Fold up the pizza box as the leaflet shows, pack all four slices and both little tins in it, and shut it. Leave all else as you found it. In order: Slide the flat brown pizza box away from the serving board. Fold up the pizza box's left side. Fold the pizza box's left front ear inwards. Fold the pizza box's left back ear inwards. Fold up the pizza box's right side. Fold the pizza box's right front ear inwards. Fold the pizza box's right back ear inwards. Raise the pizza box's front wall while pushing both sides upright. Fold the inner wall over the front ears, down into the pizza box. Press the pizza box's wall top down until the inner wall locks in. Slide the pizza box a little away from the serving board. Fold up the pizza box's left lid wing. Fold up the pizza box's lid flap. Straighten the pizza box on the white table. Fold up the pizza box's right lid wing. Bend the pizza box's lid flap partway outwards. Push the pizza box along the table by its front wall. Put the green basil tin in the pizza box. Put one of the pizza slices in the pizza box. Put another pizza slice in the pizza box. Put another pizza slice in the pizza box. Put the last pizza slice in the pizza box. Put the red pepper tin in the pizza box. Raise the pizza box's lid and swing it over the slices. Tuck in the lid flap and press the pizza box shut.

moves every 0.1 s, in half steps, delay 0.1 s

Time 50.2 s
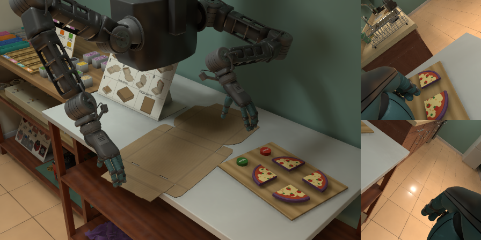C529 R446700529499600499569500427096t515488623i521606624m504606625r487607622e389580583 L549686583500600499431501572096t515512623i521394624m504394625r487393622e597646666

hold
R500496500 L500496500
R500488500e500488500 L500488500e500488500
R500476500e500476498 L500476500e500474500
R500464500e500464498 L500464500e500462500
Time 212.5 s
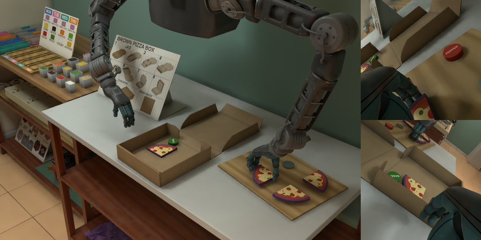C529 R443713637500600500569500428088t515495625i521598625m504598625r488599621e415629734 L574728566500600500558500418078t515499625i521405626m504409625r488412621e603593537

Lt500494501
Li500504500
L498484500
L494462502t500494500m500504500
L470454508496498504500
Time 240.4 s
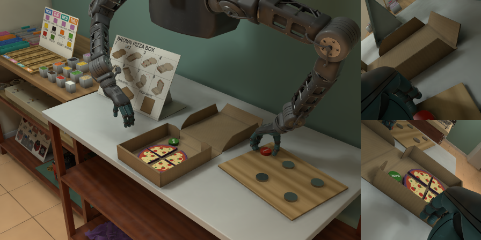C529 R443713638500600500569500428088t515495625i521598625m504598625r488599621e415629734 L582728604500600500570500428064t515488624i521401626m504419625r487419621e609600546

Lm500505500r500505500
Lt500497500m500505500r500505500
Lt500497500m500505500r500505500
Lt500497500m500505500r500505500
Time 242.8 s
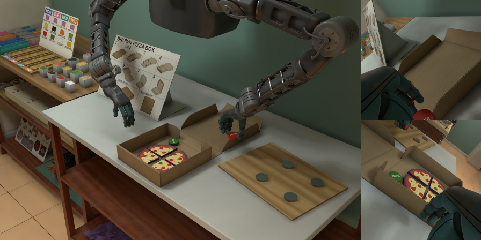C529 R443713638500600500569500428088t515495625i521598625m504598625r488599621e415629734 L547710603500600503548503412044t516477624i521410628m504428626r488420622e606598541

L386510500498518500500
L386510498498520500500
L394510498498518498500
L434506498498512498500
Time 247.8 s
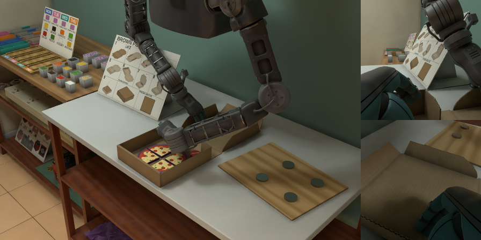C529 R517726663510590543572523435036t515521624i521572625m504572625r488573622e453648731 L496723618527574562566533433089t515505625i521401625m504402625r487401622e575655569

L500520498
hold
Lt491501499
Lt490502499
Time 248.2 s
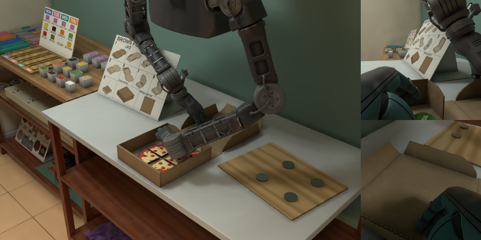C529 R517727663510590542572523435036t515521624i521572625m504572625r488573622e453648731 L495727617528574561566531432087t522503625i521401625m504402625r487401622e572656569

Lt489502499
Lt487502498
R502498504 Lt486502498
Lt485503498
Lt485503499
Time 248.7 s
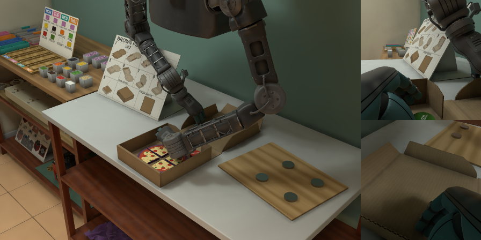C529 R517726663510590542572523435036t515521624i521572625m504572625r488573622e453648731 L495727618528574561566531432087t521503624i521401625m504402625r487401622e572656569

Lt484503499
Lt483503498
Lt482503497
Rt500505500i500496500m500496500r500495500 Lt481503497
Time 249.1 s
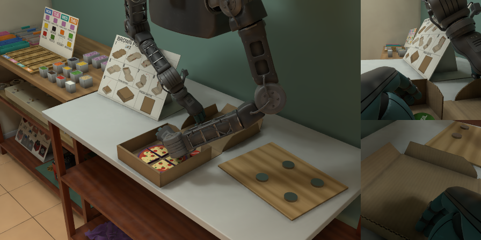C529 R517726663510590542572523435036t515521624i521572625m504572625r488573622e453648731 L495727618528574561567530432087t520503625i521401625m504402625r487401622e572656569

R498500502 Lt481503497
R496498502t500505500i500496500m500496500r500495500 Lt480503497
Rt500504500i500496500m500496500r500495500 Lt480503497
Rt500504500i500496500m500496500r500495500 Lt479503497
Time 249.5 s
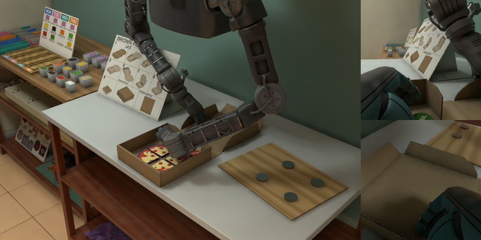C529 R517726664510590542572523435028t515526624i521568625m504569625r488568622e453648731 L495727618528574561567530432087t519504624i521401625m504402625r487401622e572656569

Rt500504500i500496500m500496500r500495500
Rt500504500i500496500m500496500r500495500 Lt478504496
Rt500504500i500496500m500496500r500495500
Rt500504500i500496500m500496500r500495500 Lt477504496
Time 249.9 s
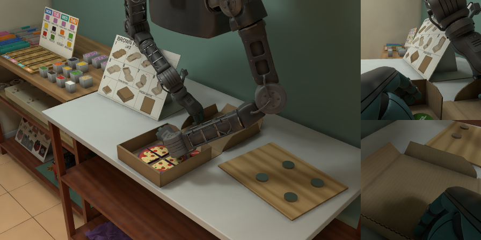C529 R517726664510590542572523435018t515530624i521564625m504564625r488562622e453648731 L495727618529574561567530432087t518504625i521401625m504402625r487401622e573656569

Rt500504500i500495500m500496500r500495500
Rt499500500i500495500m500496500r500495500 Lt477504496
Rt500499500i500495500m500496500r500495500 Lt476504495
Ri500495500m500496500r500495500
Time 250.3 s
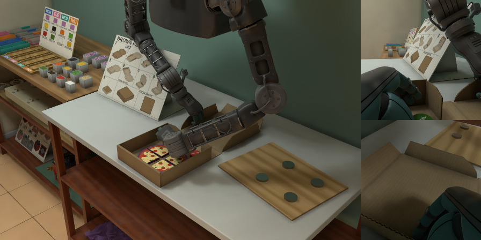C529 R516726664510590542572523435010t515533625i521558625m504559625r488556622e453648731 L495727618529574561567530432088t517504625i521401625m504402625r487401622e573656569

Ri500495500m500495500
Ri500495500m500495500 L504514500
Rt500502500i500498500m500498500
Rt500507499i500497499 Lt476504494
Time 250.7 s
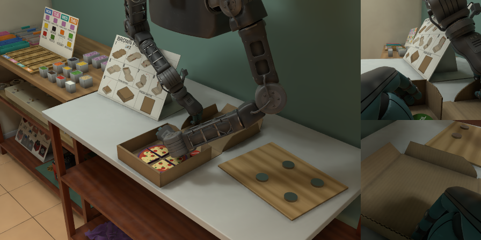C529 R517726664510590542572523435006t515532625i521552626m504553625r488551622e453648731 L495727618529574561567530432088t517504625i521401625m504402625r487401622e573656569

Rt500506500i500499500m500498500
R498496500502500498500t500505499i500498500m500499500r500496500
R498490498502500496500t501508497i499495498m500498499
R494482496504500494500t502513495i499491496m500497498r500497499 Lt475503494
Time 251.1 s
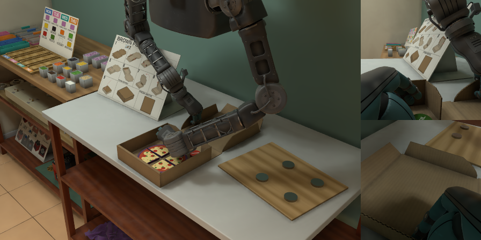C529 R517726664511590543572523435001t515535625i521551626m504552625r487550622e452648731 L496726618529574561567529432088t516505624i521401625m504402625r487401622e573656569

R492472494508500492500t502515495i499491496r501497498
R488464490512500488500m500497499
R482456486514500486500e492508488 Lt477504495
R476450480516500484500e490510484 Lt478504495
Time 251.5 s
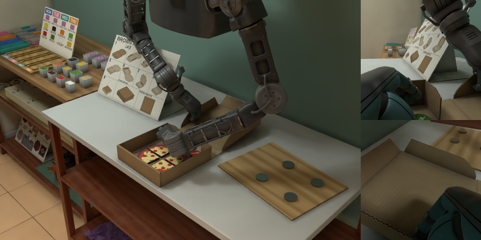C529 R515720662516586548574522436000t515536624i521549625m504551625r488549622e450649730 L496726618529574561568529432088t515505624i521401625m504402625r487401622e573656569

R472448474518500482500e488514476 Lt479504496
R466446470518500480500 Lt478504495
R460448466518500480500 Lt479505496
R458452462516500482500 Lt480505496
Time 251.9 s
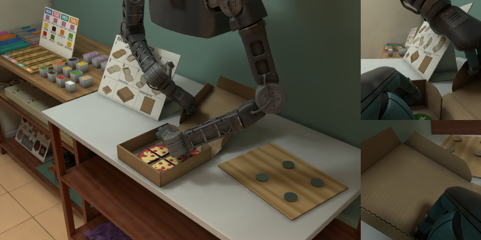C529 R510709658527577558576519438000t514536624i521549625m504551625r488549622e448651726 L496727618529574561567529432088t516504624i521401625m504402625r487401622e573656569

R456456458516498484500
R452458454516498484500
R448466450514500484500
R444480452514500486500 Lt479505495
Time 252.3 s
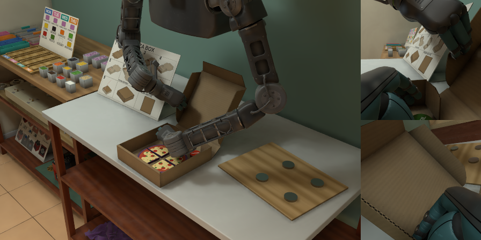C529 R501700649536566566579516441000t514536624i521549625m504550625r488549622e444656716 L495727618529574561567530432088t517504625i521401625m504402625r487401622e573656569

R446488452514500488500
R452494456512500488500
R460500464510500490500t504515495r500498499 Lt478505495
R470502474508500492500e500510468
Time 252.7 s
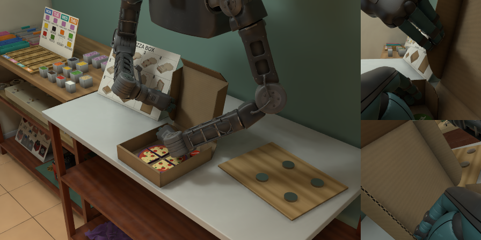C529 R490696639543555572581513442000t514536624i521549625m504550625r488549622e441659705 L496727618529574561567530432088t517504624i521401625m504402625r487401622e573656569

R480502482
R490502490
Lt479505496
R498500498500500500500 Lt479504496
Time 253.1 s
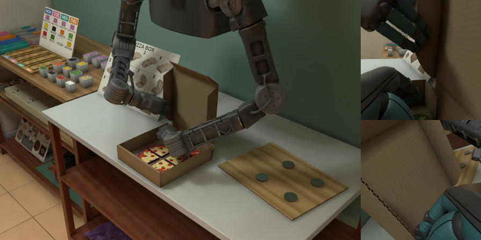C529 R486696635545550574581512443000t515535624i521549625m504550625r487549622e441661700 L496726618529574561567530432088t516505624i521401625m504402625r487401622e573656569

hold
hold
R510498512496500504500
R524494526494500508500
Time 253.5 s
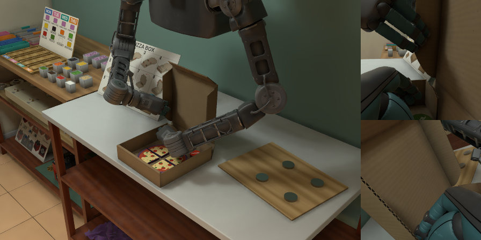C529 R486696635545550574581512443000t515535624i521549625m504550625r487549622e441661700 L495727618529574561567530432088t517504625i521401625m504402625r487401622e573656569

R536496536492500512500 Lt478504495
R542502540490500514500
R540506538488500512500 Lt477504495
R536512534490500510500 L504510500
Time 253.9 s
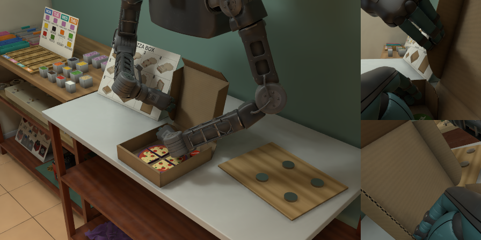C529 R493696642541558571580515442000t515535624i521549625m504550624r487548621e442659708 L496727618529574561567530432088t517504624i521401625m504402625r487401622e573656569

R524510524494500506500 L502486496
R514508514498500504500 L500458490
R504504504 L488432470t487502496
L484420454502500504500t509499502
